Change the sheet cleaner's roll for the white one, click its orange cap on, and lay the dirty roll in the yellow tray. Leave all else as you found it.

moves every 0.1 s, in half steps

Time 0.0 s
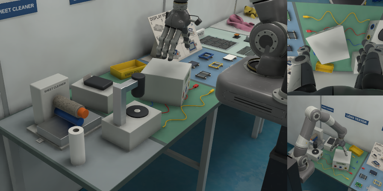C528 R544626604500600500438500421153t500408676i530590678m500590678r470590678e575492536

hold
B505500500
B518500500
B533500500
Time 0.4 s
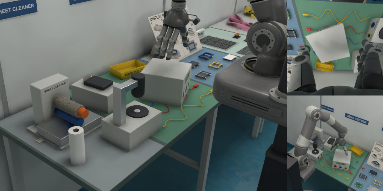C528 R541626606500600500438500421153t500408676i530590678m500590678r470590678e572492538

B542500500
B541500500
B531500500
B514500500
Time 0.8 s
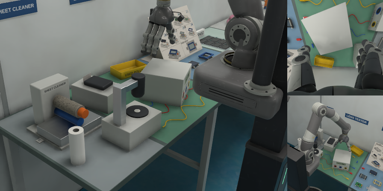C528 R527626617500600500438500421153t500408676i530590678m500590678r470590678e559492549

hold
hold
hold
hold
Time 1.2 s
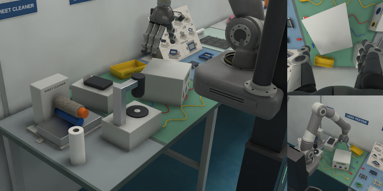C528 R528626616500600500438500421153t500408676i530590678m500590678r470590678e559492549

hold
hold
hold
hold
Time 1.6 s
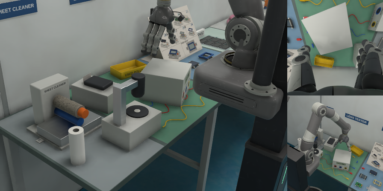C528 R528626616500600500438500421153t500408676i530590678m500590678r470590678e559492549

Ri500502499r500502499
Ri500510495r500510495
Ri500520490r500520490
Ri500523487r500523487
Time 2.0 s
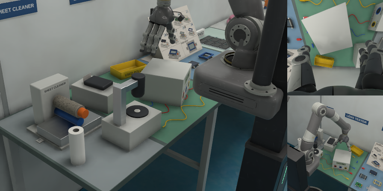C528 R528626616500600500438500421153t500408676i530604672m500590678r470604672e559492549

Ri500524484r500524484
hold
Ri500510492r500510492
hold
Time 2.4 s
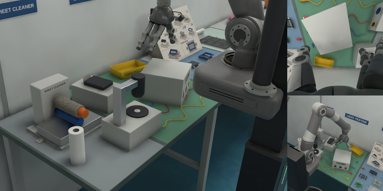C528 R528626616500600500438500421153t500407676i530623658m500590678r470623658e559492549

hold
R484502482500514500500t500503501m500496501
R463506464500530500500t500510504i500495504m500483505r500495504
R447508448500542500500t500504500i500501499m500496500r500501499
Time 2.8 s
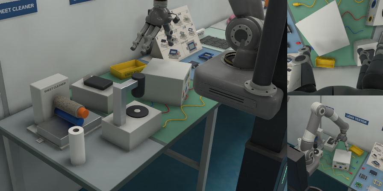C528 R523627611500600500427500432146t500412678i530622659m500581681r470622659e557492547

R438508437500550500500t500501500i500501499m500498500r500501499
R433508434500554500500t500509503i500498502m500486503r500498502
R433510432500554500500t500501498i500501499m500500498r500501499
R433510432500554500500
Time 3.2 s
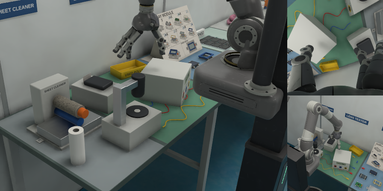C528 R508629596500600500405500468136t500417678i530623659m500576681r470623659e551492539

R435508433500556500500t500501497m500506496
R437508433500556502500m500500498e467508458
R440508435500554502500t500504499m500497499e468510456
R442508435500554502500t500505500m500496500e471512457
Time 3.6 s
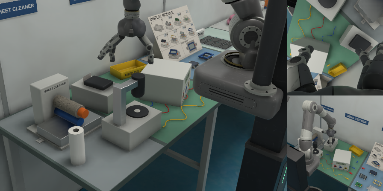C528 R494631581500600500401500510136t500419676i530624657m500578678r470624657e544494530

R446508436498554500500t500505500m500495500
R448508436498554500500m500495500
R448508436500554502500t500506500m500495500
R450508436500554502500t500502500m500495500
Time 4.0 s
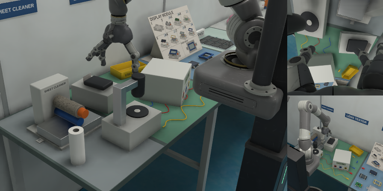C528 R482633567500600500414500551124t500425676i530624657m500572678r470624657e538497520

R454506435500554500500t500506500m500495500
R454506437500556500500t500502501m500494501
R452506437500556502500t500509501i500495505m500483501r500495505e477522444
R454508437500554502500t500501500i500501500m500497500r500501500e477524442
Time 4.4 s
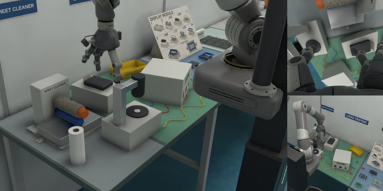C528 R472634553500600500443500582108t500430677i530623659m500560679r470623659e532501508

R454506437500554500500t500506499m500497499e479526446
R456506439498554500500t500501500i500501498m500496500r500501498e481526448
R456508439498554502500t500509500i500498502m500481499r500498502
R461506442500554502500t500504499i500502498m500498500r500502498
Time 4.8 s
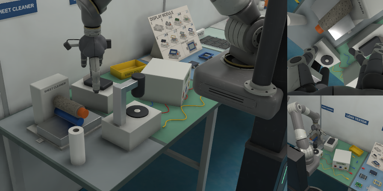C528 R462636539500600500483500598094t500434677i530620661m500551678r470620661e528507496

R467504446500554500500t500508499m500501500
R472504449500554500500t500503499
R476504453500554502500t500507500m500499500
R482504456500554502500t500504500
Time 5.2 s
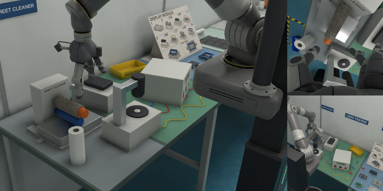C528 R456637528500600500525500597092t500440676i530621660m500555678r470621660e526513485

R485504458500554500500t500505500m500495500
R487512461500552500500t500504500
R490522465498546500500t500507500m500495500
R493532479498526502500t500501500i500503497m500496499
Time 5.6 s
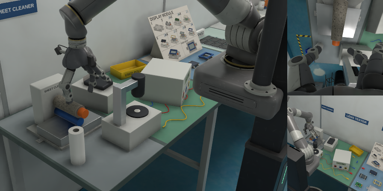C528 R453640519500600500558500581081t500445676i530622660m500550678r470621660e525519476

R497538494500508502500t500510500i500500499m500482498r500500499e486526486
R500524502t500503500i500503497m500498500r500503497
Rt500509499i500503497m500490499r500503498
Rt500501500m500507501r500505496
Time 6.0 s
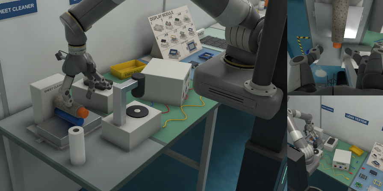C528 R453645519500600500559500580066t500451676i530619662m500540677r470621660e523523474

Ri500505496r500505496
R500500500
hold
R502504500t500501500i500504496m500499500
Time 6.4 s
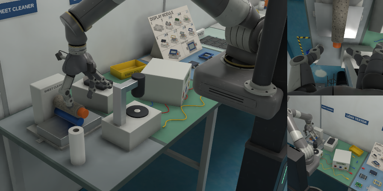C528 R453645519500600500559500580073t500451676i530622659m500547678r470623658e524523474

R504520503500500498500m500499500r500502498
R507536507500502498500t500504500i500502498m500497500r500502498
R507540507t500508499i500501499m500489498r500500499
R506536503t500503500i500503497m500497500r500502498
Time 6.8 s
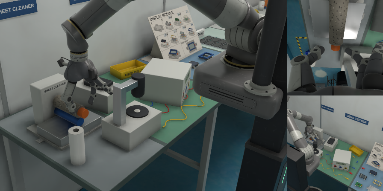C528 R454652520501600500560500580062t500455676i530621660m500540677r470621660e521526474

R506528501t500505499i500503497m500493499r500502498
R502522502t500513498i500499500m500482497r500500499
R500518502t500502500i500504496m500496500r500504497
R500518500t500510499i500502498m500486498r500502499
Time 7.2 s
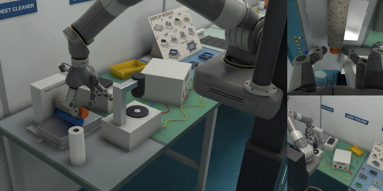C528 R455657520501600500560500580045t500462675i530618663m500531677r470619662e519529474

R500516500t500501501i500507494m500501502r500506494
R500514500t500503501m500498501r500504496
Rt500503501m500504502
Rt500504501
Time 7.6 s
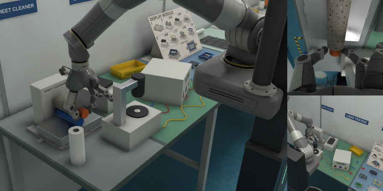C528 R455660520501600500560500580041t500466676i530623659m500530678r470624657e518530474

Rt500504500
Rt500505500
Rt500505500
Rt500505500
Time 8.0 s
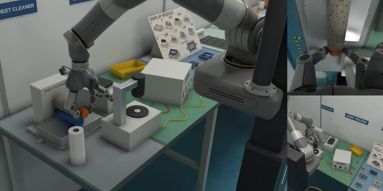C528 R455659520500600500560500580037t500471676i530623658m500531678r470624657e518530474

Rt500501500m500498500
Rt500511496i500499501m500481494r500497503
R502500502t500521492i500496504m500466487r500493506
Rt500528488i500492507m500459480
Ri500491507m500461481r500492506
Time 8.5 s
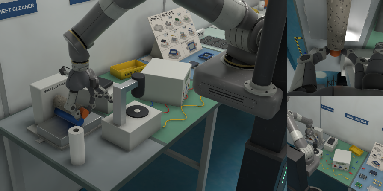C528 R455660520500600500560500580029t500473675i530620661m500525677r470619662e518530474

Rt500529488i500492506m500460481r500492506
R506498497i500492506r500492506
R513498492i500492505r500492505
R521498487i500493504r500492505
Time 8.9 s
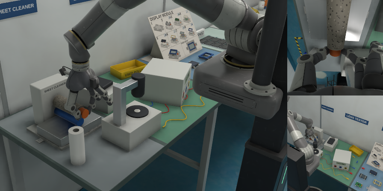C528 R455660520501600500560500580028t500473675i530610669m500525677r470610668e518530474

R522496485i500497502r500492505
R519498488i500495503r500492505
R515500488i500494503m500460480r500493504
R511500491i500497502
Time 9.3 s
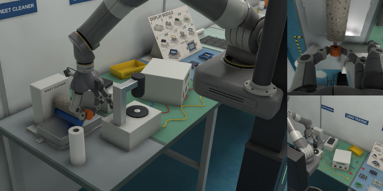C528 R460660517500600500560500580028t500474675i530603673m500525677r470601674e521527472

R507500495i500498501
Ri500497501r500498501
Ri500499500
Ri500498501
Ri500497501r500499500
hold
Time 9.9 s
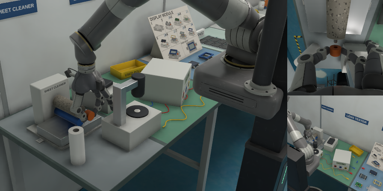C528 R461660516500600500560500580028t500474675i530599675m500525677r470597676e522527471

R500488500
R500466500i500498501r500498501
R508454517
R520456548e511470521
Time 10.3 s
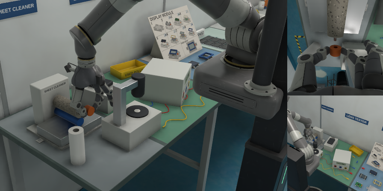C528 R461653517500600500560500580028t500474675i530595676m500525677r470595676e524523472

R534476576e500476534
R544502593e486484548
R549520601
R551526601500502500500
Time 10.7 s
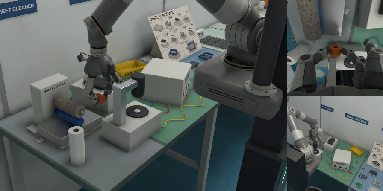C528 R470652537500600500560500580028t500474675i530595676m500525677r470595677e522519482

R552530598
R554534596
R555546588
R555560574e465526563
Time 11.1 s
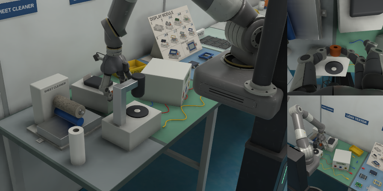C528 R482661558500600500560500580028t500474675i530595676m500525677r470595677e515520498

R547568553
R528570529
R512566513
R502558504
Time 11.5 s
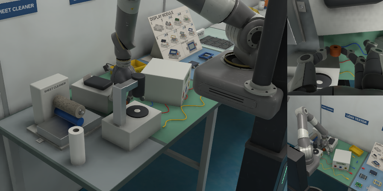C528 R489676566500600500561500580028t500474675i530595676m500525677r470595677e508529509

R500546500
R502534500
R500522498
hold
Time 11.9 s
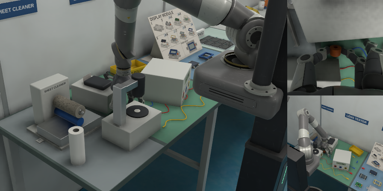C528 R489684566500600500561500580028t500474675i530595676m500525677r470595677e504534511

hold
hold
Rt500514495m500478492
Rt500499500m500499500
Rt500498500m500501500
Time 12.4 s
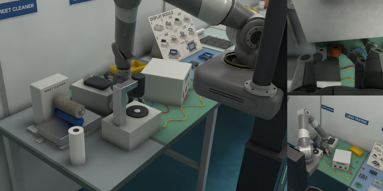C528 R489684566500600500561500580030t500473675i530595676m500526677r470595677e505534511

Rt500497500m500502500
R500502500t500497500m500503500
Rt500491500i500508496m500507500r500509496
Rt500488501i500517491m500510501r500517491
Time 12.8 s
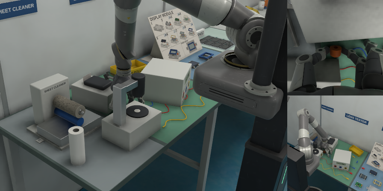C528 R489685566500600500561500580036t500470675i530596676m500529677r470596676e504534512

Rt500488501i500520488m500510501r500521487
Rt500490501i500519487m500509501r500517488
Rt500492501i500513490m500507501r500513489
R500490500i500509492r500509493
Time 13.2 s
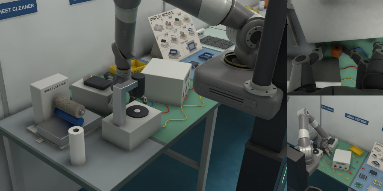C528 R489685566500600500561500580056t500459675i530619662m500538678r470618662e504534511

R500468500t500504500i500504496m500493499r500505496
R500442500t500517497i500497503m500475494r500497503
R500424500t500528493i500494505m500461487r500493506e531452470
R500426500t500503500i500502498m500500501r500502498
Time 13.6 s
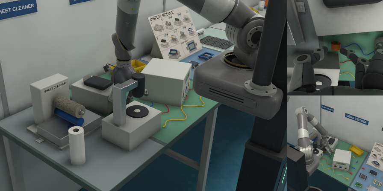C528 R489673566500600500561500580025t500470674i530620661m500518673r470620661e509526508

R500444500t500491502m500519505
R502466500
R500488500
hold
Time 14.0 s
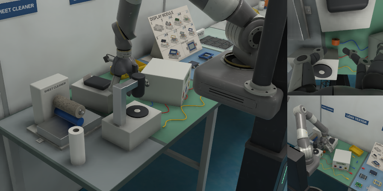C528 R489665566500600500561500579049t500463675i530624657m500535678r470624657e513521505

hold
hold
Rt500497501i500499501m500503501r500498501
Rt500484505i500491508m500516504r500491508
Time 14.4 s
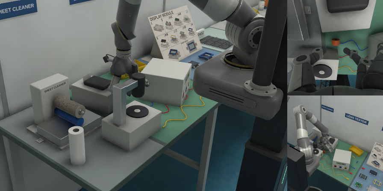C528 R489665566500600500561500580055t500460676i530624657m500538678r470623658e513521505

Rt500465505i500479515m500531504r500479515
Rt500452500i500471518m500545500r500471518
Rt500458495i500474514r500474514
Rt500475495m500520497
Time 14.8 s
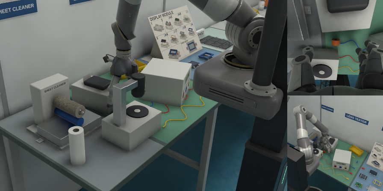C528 R489665566500600500561500580146t500414678i530594676m500583680r470594676e513521505

Rt500489496m500511497
hold
Rt500498499
R495490495500492500500t500501501i500497501m500499500r500497501
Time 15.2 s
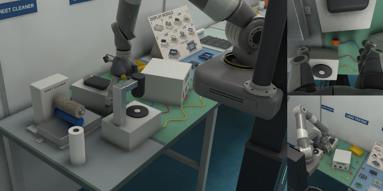C528 R489665566500600500560500580153t500408676i530591678m500590678r470591678e513521505

R488474485500478500500t500509503i500493502m500494501r500494502
R477458475500464500500t500505500i500495500m500495500r500495500
R469446463500454500500t500504502i500498501m500499501r500498501
R465438460500446500500t500511503i500494502m500495502r500494502
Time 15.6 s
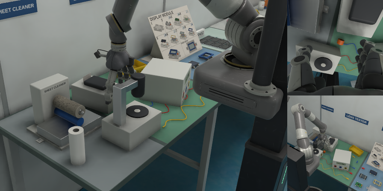C528 R483654559500600500533500594149t500414678i530586679m500586679r470586679e519515502

R465438460500444498500t500501498i500497499m500497499r500497499
R465440462500446498500t500499498i500498499m500499499r500498499
R465444464500446500500t500496496i500500498m500500498r500500498
R466450466500444500500t500500498i500497499m500498499r500497499
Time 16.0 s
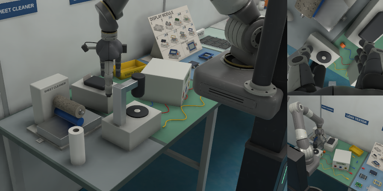C528 R475641551500600501490499600143t500416677i530581678m500582679r470582678e528506500

R464456470500444500500t500503499e520484500
R464466472498446498500t500504500i500495500m500496500r500496500e512490502
R465474476498446498500t500504500i500496500m500496500r500495500e507492509
R468478482500446500500i500495500m500496500r500495500
